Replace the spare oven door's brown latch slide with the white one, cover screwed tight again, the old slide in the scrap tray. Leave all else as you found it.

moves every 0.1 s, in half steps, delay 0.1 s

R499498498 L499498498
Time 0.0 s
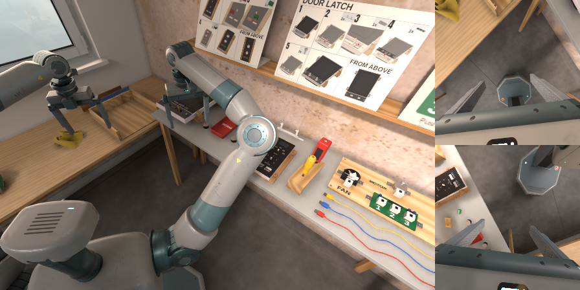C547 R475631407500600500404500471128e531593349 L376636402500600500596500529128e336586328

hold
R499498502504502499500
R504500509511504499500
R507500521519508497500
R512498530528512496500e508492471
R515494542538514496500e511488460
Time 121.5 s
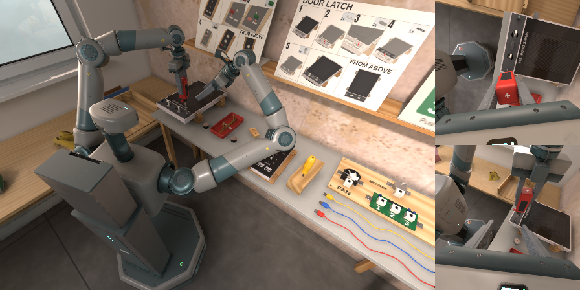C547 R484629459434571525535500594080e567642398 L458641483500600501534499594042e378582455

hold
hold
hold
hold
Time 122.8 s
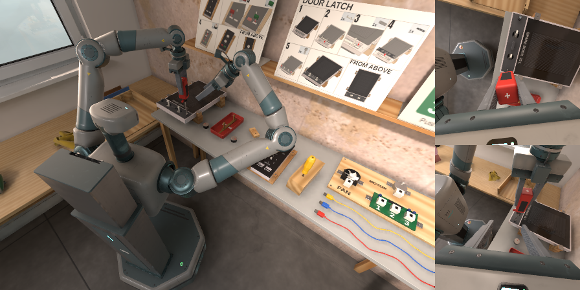C547 R484629459434571525535500594080e567642398 L458641483500600500532500595042e378582455

L494446498
L489426503
L466432524
L438446551500502500500
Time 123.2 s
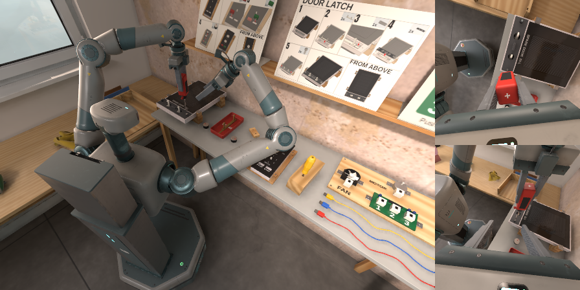C547 R484629459434571525535500594080e567642398 L458635484500600500527500596042e379581454

L410464574500504500500e449508533
L397476585500506500500e438510536
L392488588500506500500e433514539
L393500586500506500500e432518541
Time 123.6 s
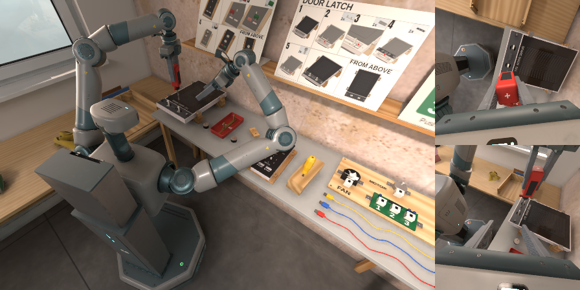C547 R484629459434571525535500594080e567642398 L446628494500600500528500596042e372582458

L393516586499506502500e429524544
L393530586499506502500e429528544
L394540587502506501500e429530544
L400542582502506501500e432532541
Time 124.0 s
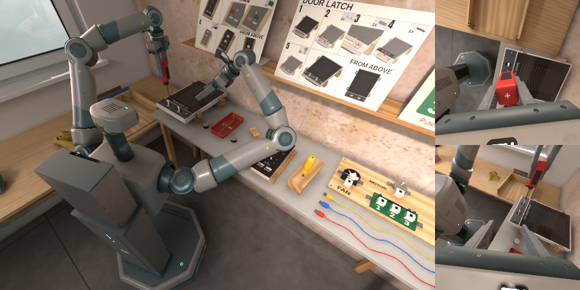C547 R484629459434571525535500594080e567642398 L429630508500600500532500595042e360585464

L428530557e454524531
L458516530e478516519
Le496506507
hold
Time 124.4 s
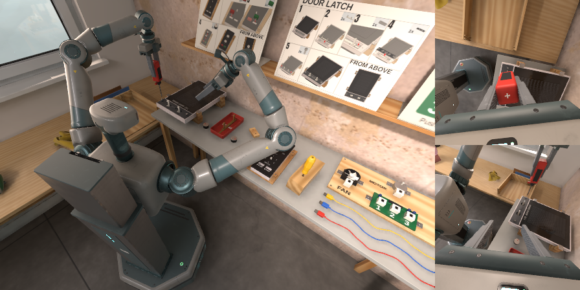C547 R484629459434571525535500594080e567642398 L416636519500600500534500594042e350589469

hold
hold
L496504501
L496512501499500498500
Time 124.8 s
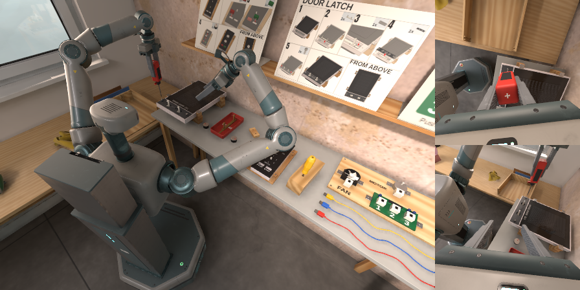C547 R484629459434571525535500594080e567642398 L416636519499600500534500594042e350589469

L496520501
L496522499
L496520499
L499518498
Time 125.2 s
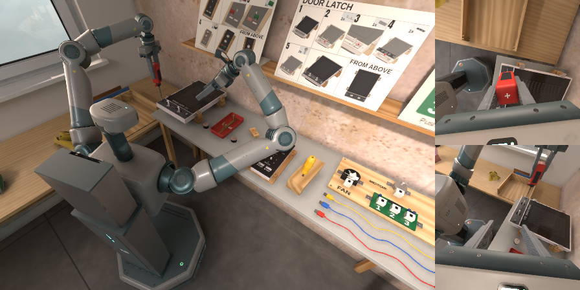C547 R484629459434571525535500594080e567642398 L416640520500600500534500594042e348590470

L499518498
L499520498
L498522499
hold
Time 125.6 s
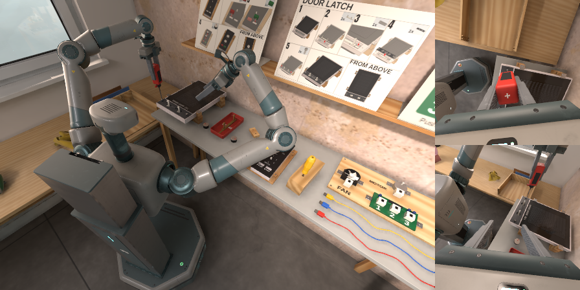C547 R484629459434571525535500594080e567642398 L415641519500600501534499594042e347590470

hold
hold
hold
hold
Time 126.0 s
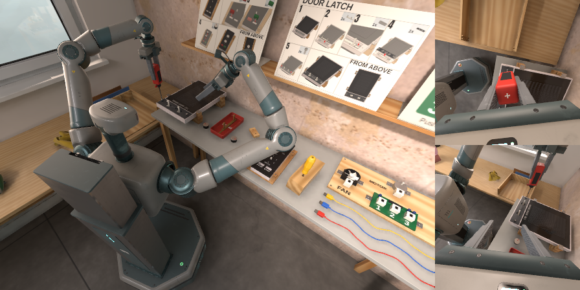C547 R484629459434571525535500594080e567643398 L415641519500600501534499594042e347590471

hold
hold
hold
hold
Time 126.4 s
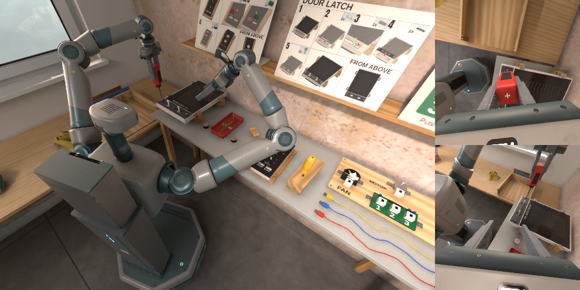C547 R484629459434571525535500594080e567643398 L415641519500600501534499594042e347590471

hold
hold
hold
hold
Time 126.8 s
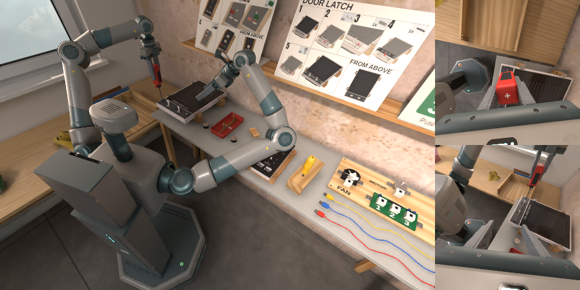C547 R484629459434571525535500594080e567643398 L416641519500600501534499594042e347590471

hold
hold
hold
hold
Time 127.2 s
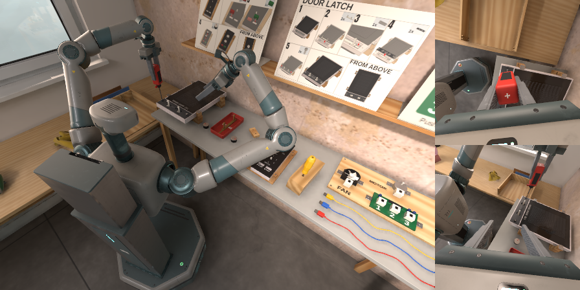C547 R484629459434571525535500594080e567642398 L416641519500600501534499594042e347590471

hold
hold
hold
hold
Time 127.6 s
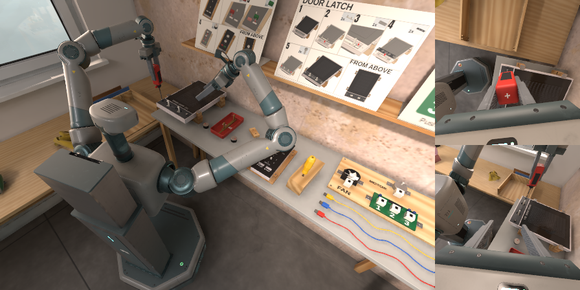C547 R484629459434571525535500594080e567642398 L416641519500600501534499594042e347590471

hold
hold
hold
hold
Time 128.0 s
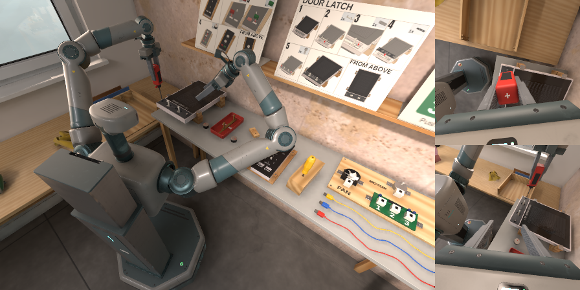C547 R484629459434571525535500594080e567642398 L415642519500600501534499594042e347590471

hold
hold
hold
hold
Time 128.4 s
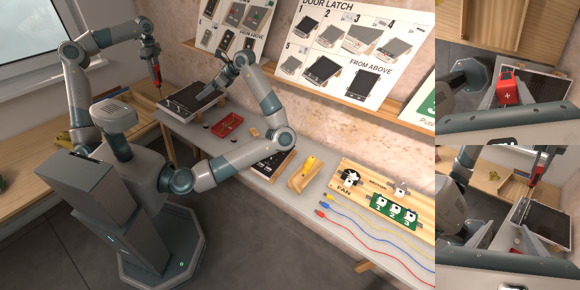C547 R484629459434571525535500594080e567642398 L415642520500600500533500595042e347590471

hold
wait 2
L498506499500502500500
L498498499498496499500
L498488499498492499500
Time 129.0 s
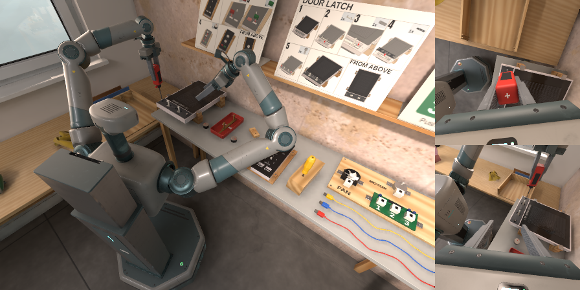C547 R484629459434571525535500594080e567642398 L415642519500600500532500595042e347590471

L499476498500490500500
L500454494e518488486
L502438484502504499500e521484483
L508448463500526500500e513486483
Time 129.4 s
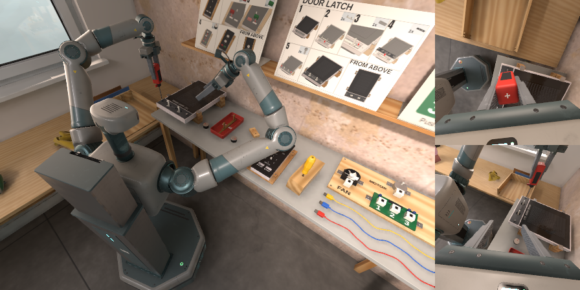C547 R484629460434571525535500594080e567642398 L416639520500600500528500596042e349590470

L514466442500548500500e499490487
L520486422500564500500e488494490
L521494412500572500500e484496491
L522496407500576500500e485498494
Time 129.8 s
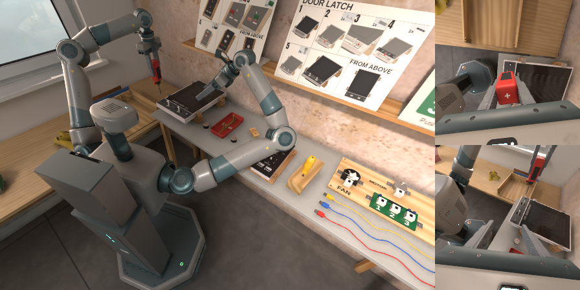C547 R484629459434571525535500594080e567642398 L418633512500600500548500588042e349587467

L522498407498578499500e488498497
L524498407498578499500
L524500407498578499500
L524500407500578500500
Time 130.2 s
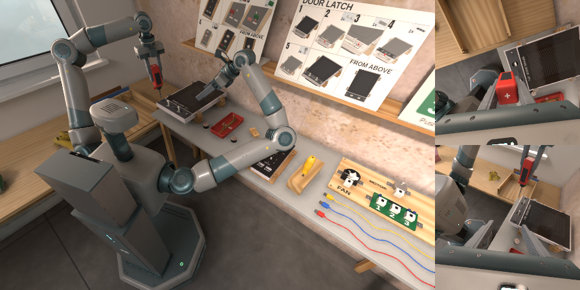C547 R484629459434571525535500594080e567642398 L422633497500600501580500560042e346586465

L524500407500578500500e505502504
L522498407500578500500e510502503
L524498407498578499500e515502504
L524498407498578499500e519502505
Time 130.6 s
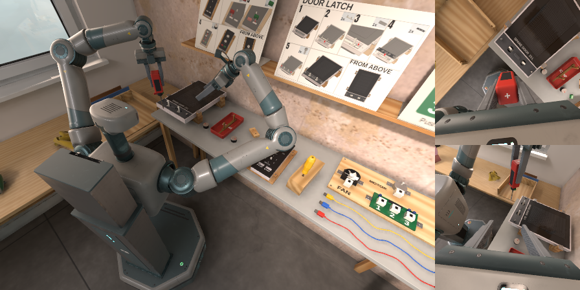C547 R484629459434571525535500594080e567642398 L427633482500600501598500519042e346586465

L523498413498574499500e523502507
L514498435500554500500
hold
L500498485
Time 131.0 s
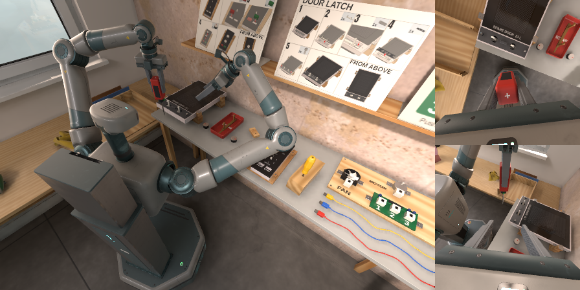C547 R484629459434571525535500594080e567642398 L431633469500600501598500478042e348586466

hold
hold
hold
L497496497500500500500
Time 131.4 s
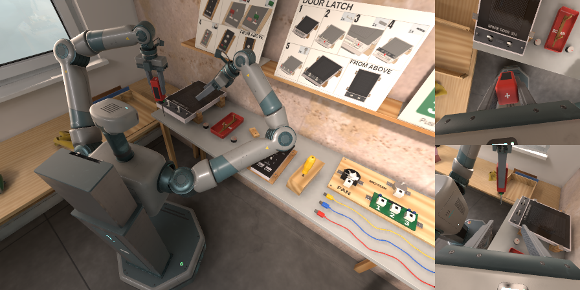C547 R484629459434571525535500594080e567642398 L432633467500600500596500473042e349586466

B500498499
B500496498
B500495497
B500493496
L498498499 B500492495
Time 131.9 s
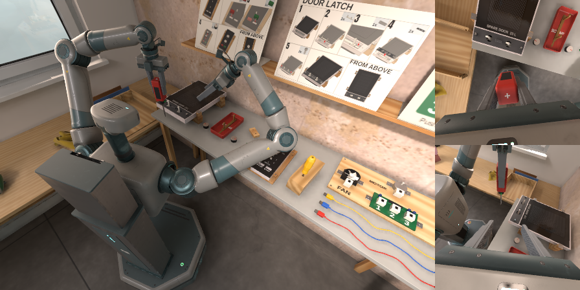C547 R486629458434571525536500593080e569642397 L433633466500600500596500473042e351586466

B500491494
B500490493
B500490493
B500490494
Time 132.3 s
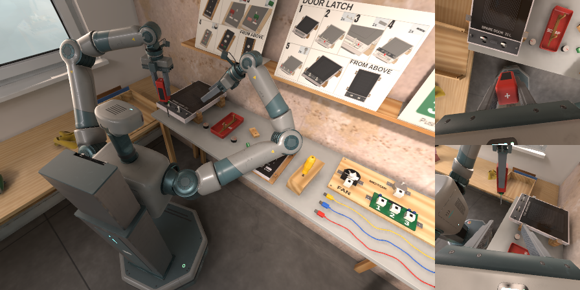C547 R491629456434571526537500593080e573642393 L439633465500600500596500471042e356587465

B500490494
B500491495
B500493495
B500494496
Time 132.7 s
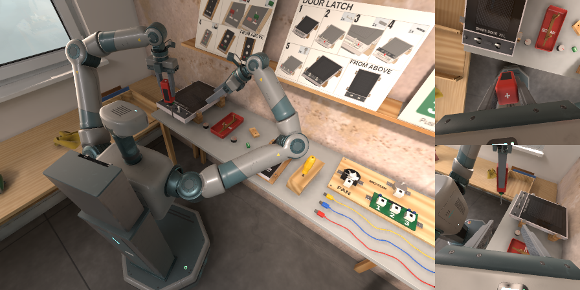C547 R497629453435571527539500592080e577642388 L445633463500600500595500469042e362587465

B500496497
B500498498
hold
hold
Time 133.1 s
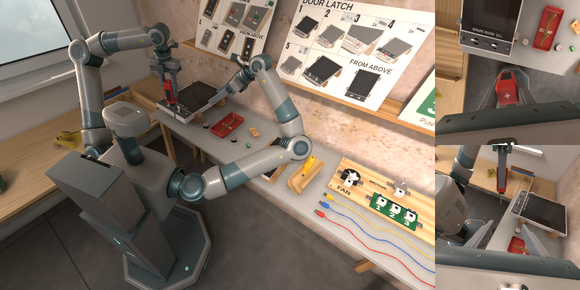C547 R499629451435571528540500592080e579642386 L447633462500600500595500469042e364587465

B500499500
hold
B500498499
hold
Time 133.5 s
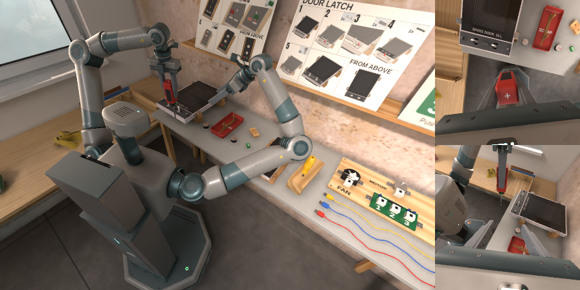C547 R499629451435571528540500592080e579642386 L447633462500600500595500468042e365587465

B500498499
B500497499
B500497498
B500497498
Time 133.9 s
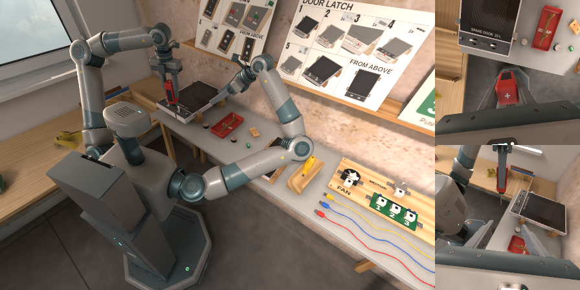C547 R501629451435571528540500592080e580642385 L448633461500600500595500468042e366587465

B500497498
B500496498
B500496497
B500496497
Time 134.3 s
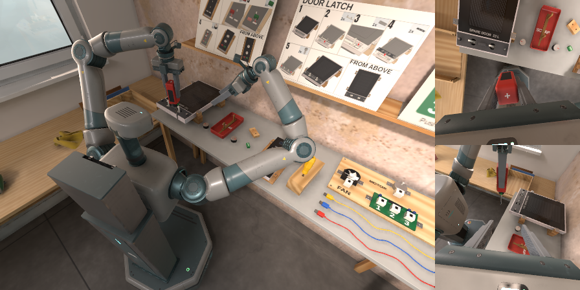C547 R503629450435571529541500591080e582642383 L450633460500600500595500468042e368587464

B500496497
B501495497
B501495497
B500495497
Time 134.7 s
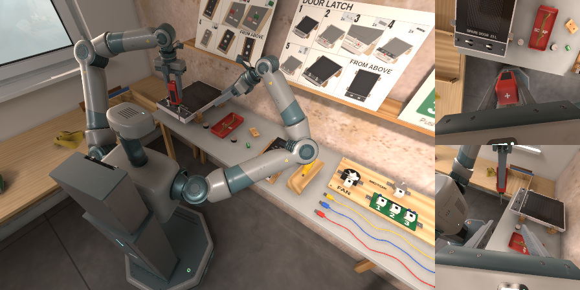C547 R505629448436571529542500591080e584642381 L453633460500600500594500467042e371587464

B500495497
B500495497
B500495496
B500494496
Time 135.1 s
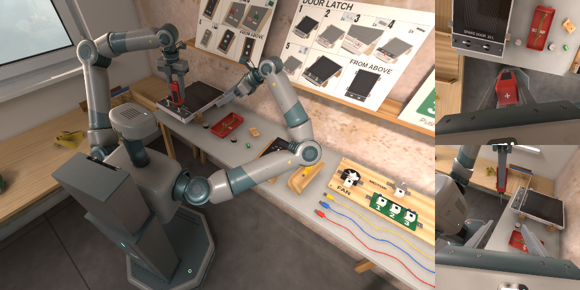C547 R508629447436571530542500591080e586642379 L456633458500600500594500466042e374586464

B500494496
B500494497
B500495497
B500495497
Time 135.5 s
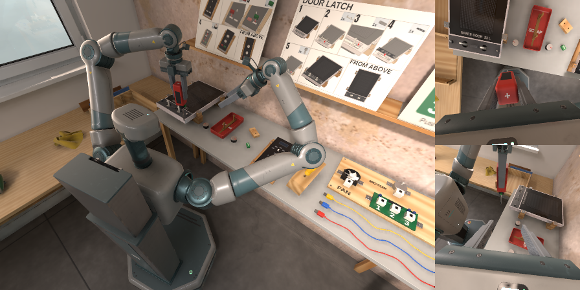C547 R511629445436571531543500590080e588642376 L460633457500600500594500465042e377587463

B500495496
B500494496
B500494497
B500495497
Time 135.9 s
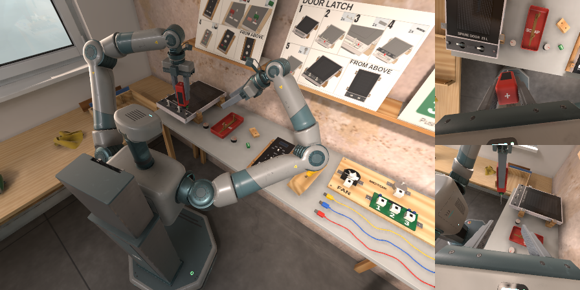C547 R514629443437571531544500590080e591642374 L463633456500600500593500464042e380587463

B500495497
B500495497
B500496497
B500496497
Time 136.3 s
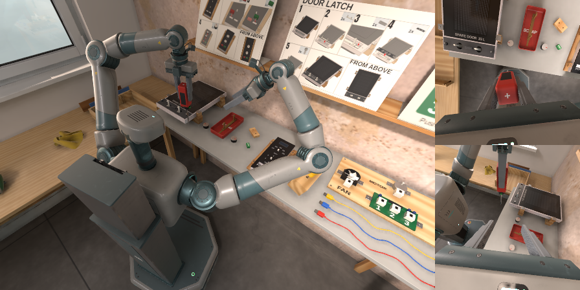C547 R517629441437571532545500589080e593642371 L466633455500600500593500463042e383587462

B500496497
B500496498
B500496498
B500497498
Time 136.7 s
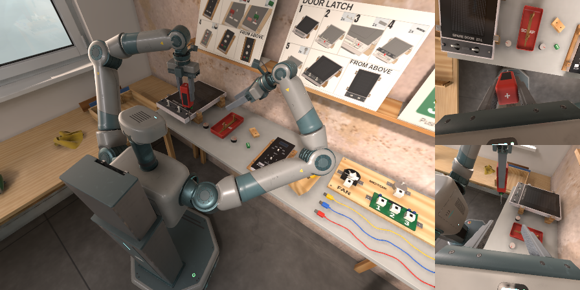C547 R519629440437571532546500589080e594642369 L468633454500600500593500462042e386587462

B500497498
B500497498
hold
B500498499
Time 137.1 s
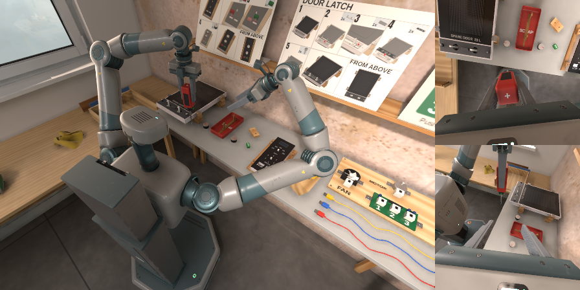C547 R521629439437571533546500589080e596642368 L470633453500600500592500462042e388587462

B500498499
hold
B500500499
hold
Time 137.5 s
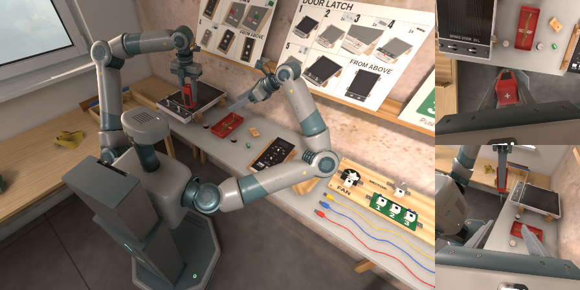C547 R522629438437571533547500588080e596642367 L471633452500600500592500461042e388587462

hold
B500498499
B500497498
B500495497
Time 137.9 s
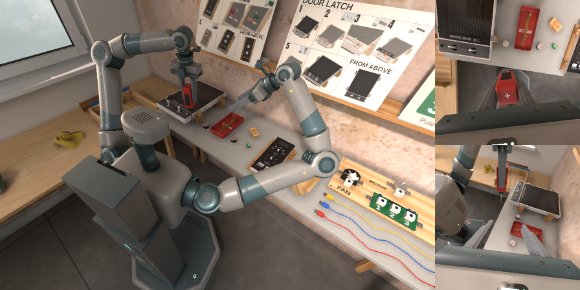C547 R522629438437571533547500588080e597642366 L471633452500600500592500461042e389587462

B500494496
B500493496
B500492495
B500491494
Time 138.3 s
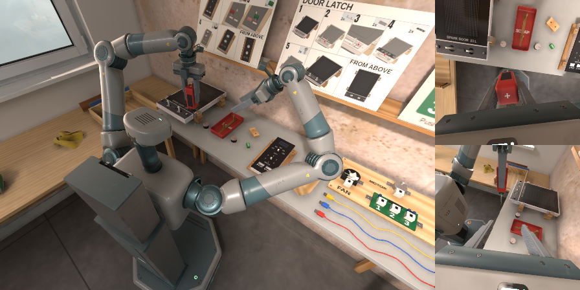C547 R525629436438571534548500588080e599642364 L474633451500600500592500460042e392587461

B500490494
B500490494
B500490493
B500490493
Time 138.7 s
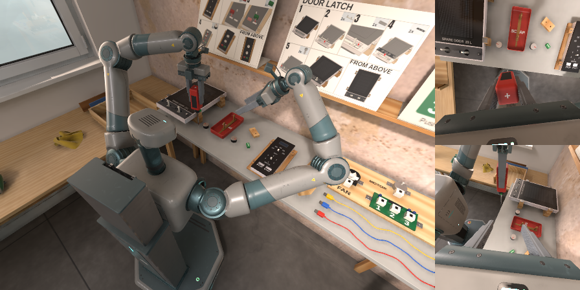C547 R530629432438571535549500587080e603642359 L480633448500600500591500459042e398587460

B500490494
B500491495
B500492495
B500493496
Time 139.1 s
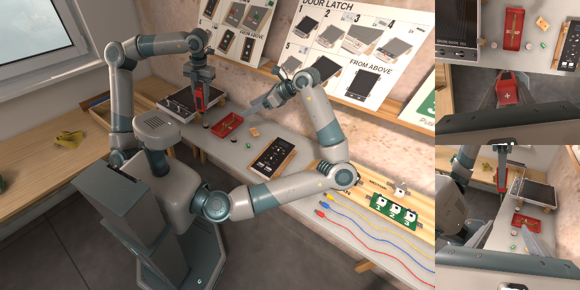C547 R536629428439571536551500586080e606642354 L485633445500600500590500457042e404587459

B500495497
B500497497
hold
B500497498
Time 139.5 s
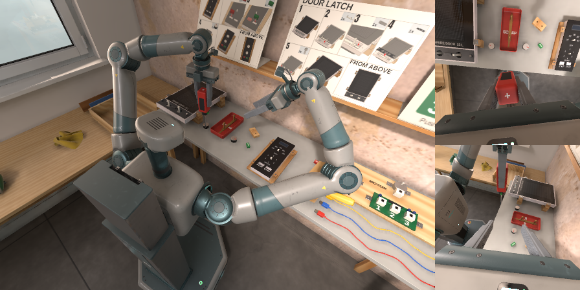C547 R538629426439571537552500586080e608642351 L488633444500600500590500456042e407587458

B500490494
B500480488
B500469481
B500458474
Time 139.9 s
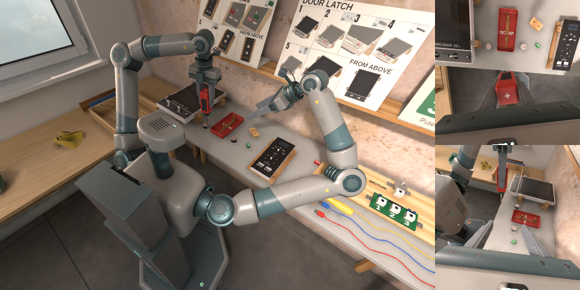C547 R542629423440571537553500585080e612642346 L492633442501600500589499454042e412587457

B500449468
B499443463
B498438460
B498435458
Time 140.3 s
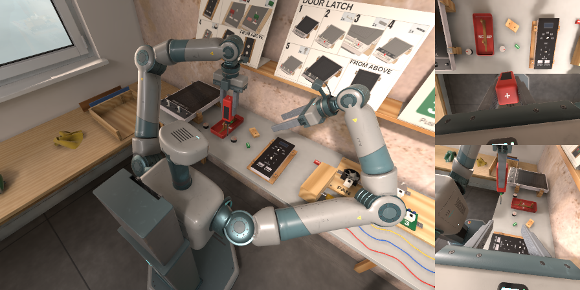C547 R568630403444571543561500579080e629642319 L520633426500600500584500446042e440587448

B498433458
B498434458
B498437460
B499442462
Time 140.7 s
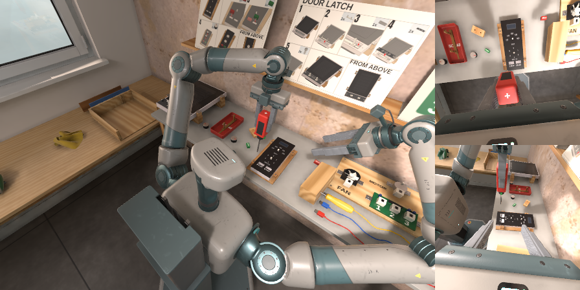C547 R597630371450571550571500571080e647642281 L553633400500600500577500436042e477586433

B499448467
B499457472
B499467478
B500477485
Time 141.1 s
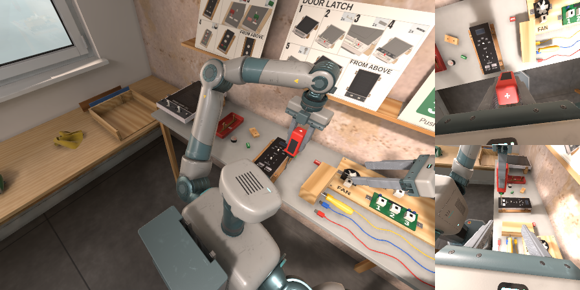C547 R618630343455570555577500563080e659642249 L577633376500600500570500429042e504587417

B500488492
hold
hold
hold
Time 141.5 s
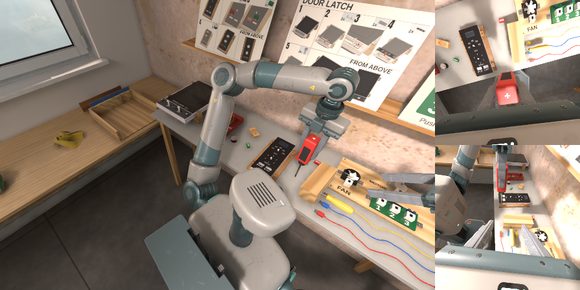C547 R623630335457571556579500561080e661642240 L583633370500600500568500426042e511587413

hold
hold
hold
hold
